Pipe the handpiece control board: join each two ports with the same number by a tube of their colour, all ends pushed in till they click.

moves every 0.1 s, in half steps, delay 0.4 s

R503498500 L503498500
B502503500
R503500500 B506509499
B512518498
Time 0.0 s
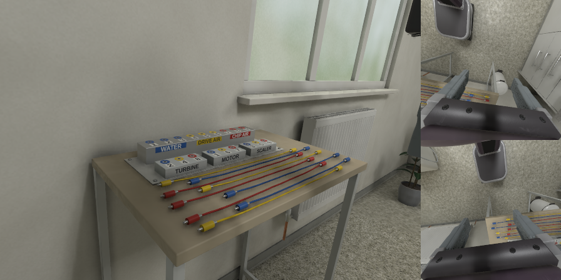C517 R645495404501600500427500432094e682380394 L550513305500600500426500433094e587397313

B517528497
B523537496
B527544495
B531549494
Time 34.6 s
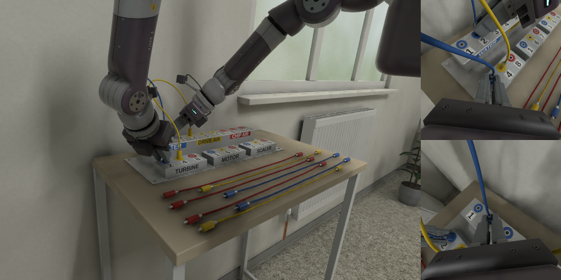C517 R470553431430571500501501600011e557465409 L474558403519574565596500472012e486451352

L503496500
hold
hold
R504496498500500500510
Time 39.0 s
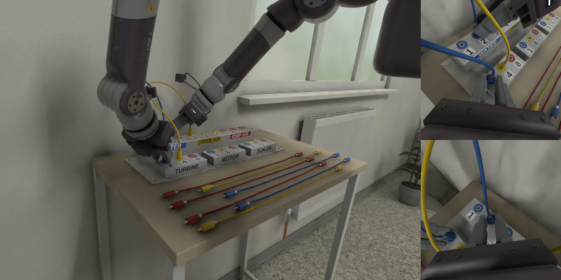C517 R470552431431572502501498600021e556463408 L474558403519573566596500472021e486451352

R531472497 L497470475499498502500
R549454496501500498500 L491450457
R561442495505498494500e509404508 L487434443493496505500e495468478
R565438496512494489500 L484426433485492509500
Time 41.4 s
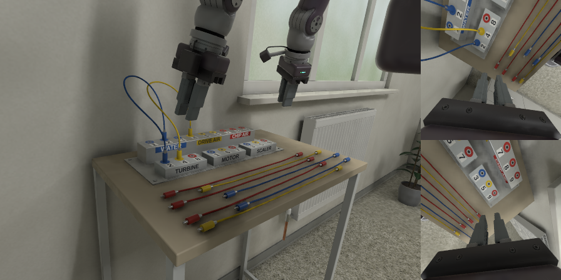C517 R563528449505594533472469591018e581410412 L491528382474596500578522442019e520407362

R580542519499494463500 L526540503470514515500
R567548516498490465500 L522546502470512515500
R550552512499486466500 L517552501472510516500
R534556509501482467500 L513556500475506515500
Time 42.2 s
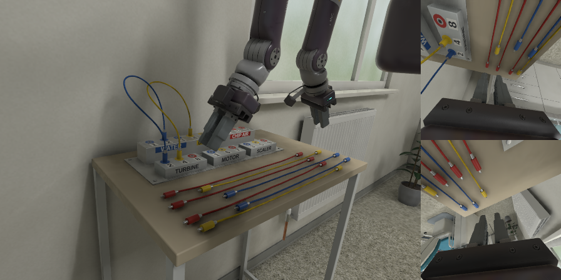C517 R594545458544582535453488588018e580427425 L501544384453582468563506422019e533428383

R498524499500490490500 L501524498495498506500
hold
R500500497
hold
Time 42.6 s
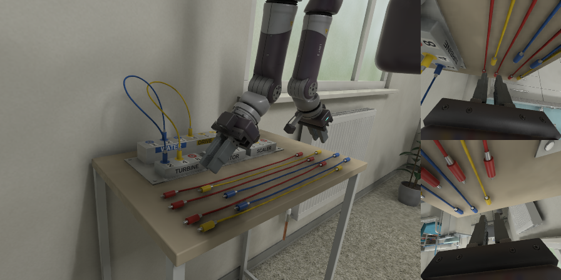C517 R596557459554573542440499580018e574445425 L502556384446572457563500422019e538447389

hold
hold
hold
hold
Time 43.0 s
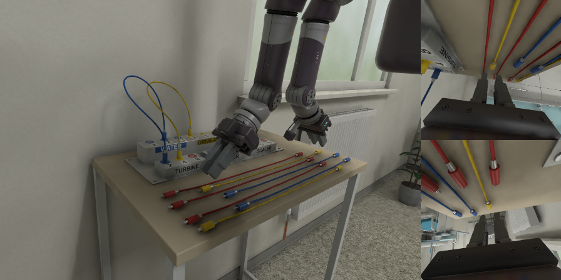C517 R596559459555571544437500578018e573450424 L502559384445570455563500422019e539452389

hold
hold
R497500497 L498500496
hold
R500498497
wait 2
R500508497 L501508498
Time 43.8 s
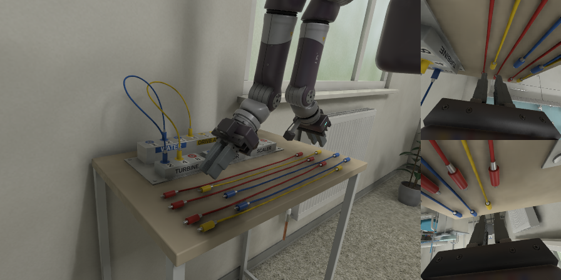C517 R595559458555571544437500578018e572450424 L501559384445571455563500422019e538452389

R500518497501498498500 L503520497
R500526497 L501528498500502500500
R501530496 L501530498
R500524497 L501524498
R500514497 L501516496
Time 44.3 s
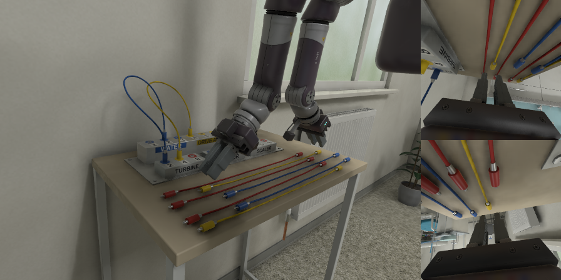C517 R595560458555571544437500578018e572451424 L502560384445571455563500422019e538453389

R501506496
hold
hold
hold
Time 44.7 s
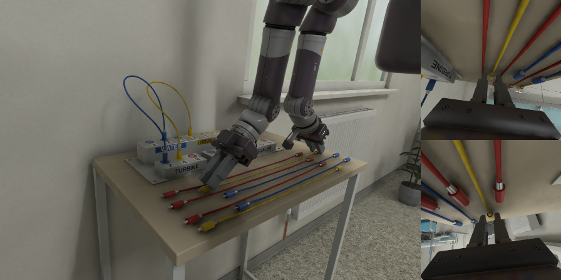C517 R595567458555570545437501577018e572458424 L502566384445570456563500422019e539460389

R498498499499500502482 L501504496500500497481
hold
hold
hold
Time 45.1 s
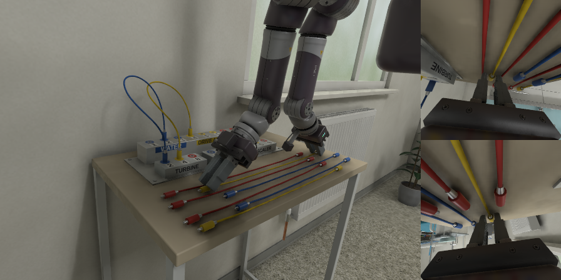C517 R595567458555570545436500577018e572458424 L502566384444570456562501422019e539460389

hold
hold
R501484498502504504500 L501486496504496498500
R501464498502510510500 L502468494508494496500
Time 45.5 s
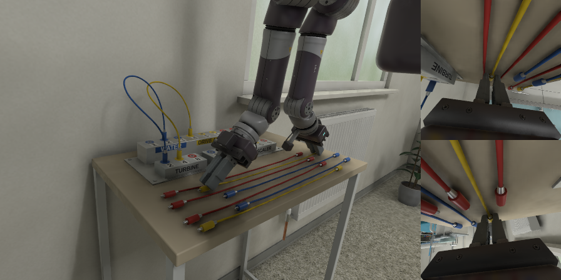C517 R595567458555571544436500577011e572458424 L502566384444570456562501422012e539460389

R504442495503518518500 L501442496514490496500
R505426494504524524500 L501424496519488495500
R504424495504526527500e534408502 L502422494522486495500e490442490
R504432495504528527500 L502430494525482495500
R504440495504528527500 L501436496526482493500
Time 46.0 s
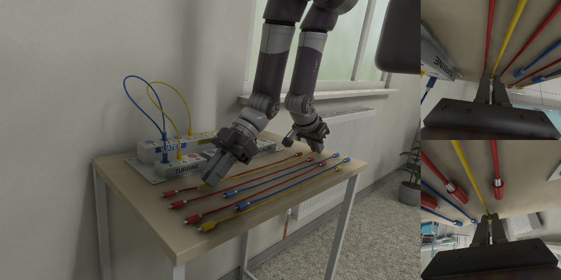C517 R595564458553573543439497579011e573453424 L502563384446573457564502423012e538455389

R501444496504528527500 L501442496525482492500
R499446494503526528500 L501446498525482492500
R498448493505526529500 L504450498526482493500
R493452489505526529500 L507450501528484491500
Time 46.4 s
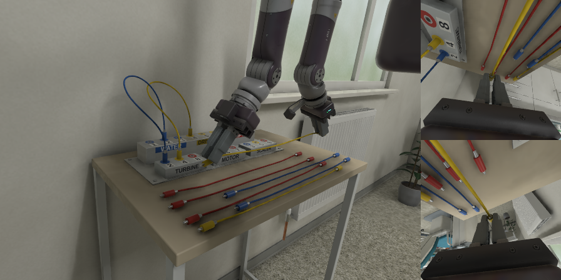C517 R595547457544582536459483590011e581430425 L502546383454582467573513433012e534430383

R484452485502524530500 L510452503529484490500
R472454480500522531500 L514454511531484487500
R459456477499518533500 L516458518533486485500
R442460476499514536500 L519462528533488485500
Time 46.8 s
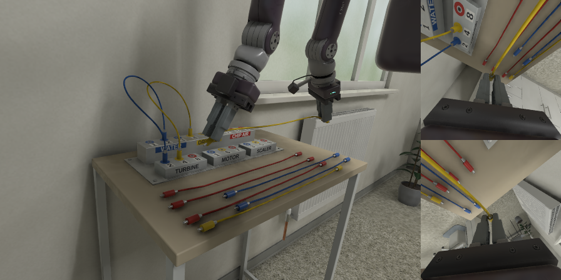C517 R595537457534589531479475595011e587419423 L502536383462589476581520444012e532419377

R427464479499508536500 L519466536534490484500
R413470484497504536500 L520472545532494482500
R401476489497500536500 L517478552532496482500
R393484496495498535500 L515486558529498483500
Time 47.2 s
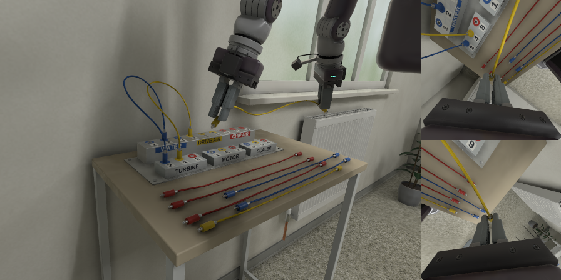C517 R589527453517595528502472596011e593407418 L505526386472596495588524459012e531406367

R389488500495494535500 L513490560528502484500
R388492502494492533500 L512498561527504483500
R388496505495492532500 L512502561525506482500
R387504509495490532500 L509508562524508483500
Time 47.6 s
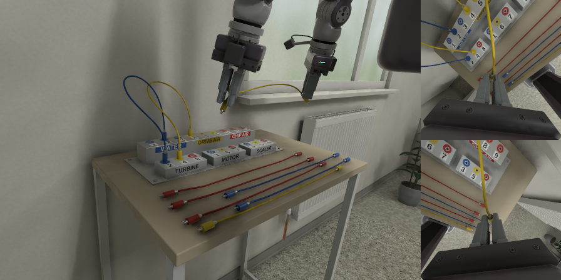C517 R571521449493596526513475596011e593402413 L509520396483597517593521470012e531400362

R387508512495488532500 L507514562524510483500
R389514513493488531500 L504520562524512483500
R391520517493488531500 L502528561525512482500
R399532523492486532500 L499540558526514480500
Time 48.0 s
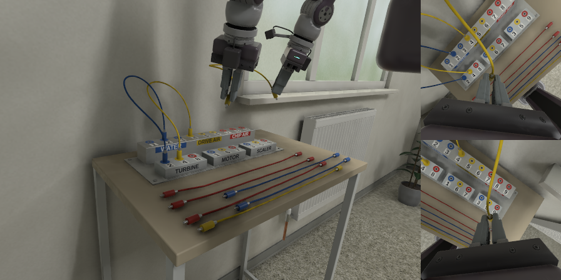C517 R544519450467592520514484598011e585405416 L512519411498593538595514471012e526403366

R412544526492486532500 L498552553526514480500
R432560527492490529500 L496570540522512482500
R451570525493492525500 L493582528520510485500
R475574515496496517500 L494584513513508490500
